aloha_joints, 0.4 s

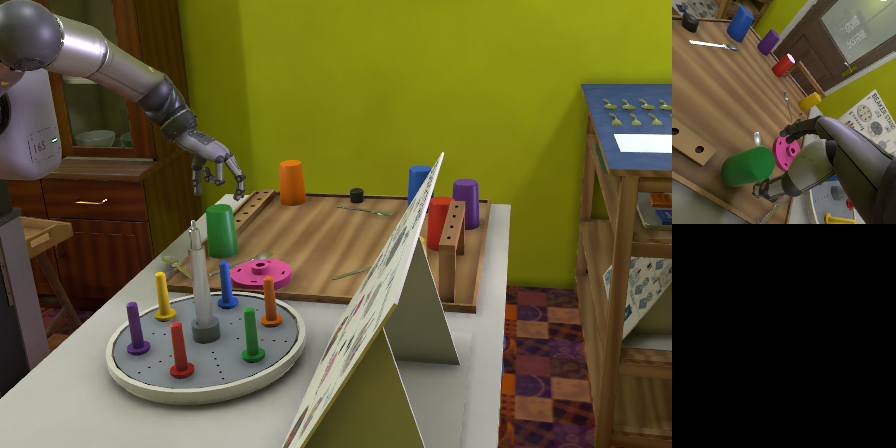R joints 122 23 61 124 -111 -71 111, 438 16 922, 0 0 -100, 99 -12 0, 67, tips 12 -1 104, 20 79 106, 5 79 105, -8 34 55. Torso joints 724. Base. Camera 944 -1129 1336, -23 90 -37, 97 23 -4
[2.131, 0.406, 1.056, 2.157, -1.942, -1.239, 1.938, 0.83, 0.012, -0.001, 0.104, 0.020, 0.079, 0.106, 0.005, 0.079, 0.105, -0.008, 0.034, 0.055, 0.724, 0.000, 0.000, 0.000]

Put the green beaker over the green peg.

[2.071, 0.390, 1.021, 2.156, -2.026, -1.225, 1.983, 0.83, 0.012, 0.000, 0.104, 0.020, 0.079, 0.106, 0.005, 0.079, 0.105, -0.008, 0.034, 0.055, 0.724, 0.000, 0.000, 0.000]
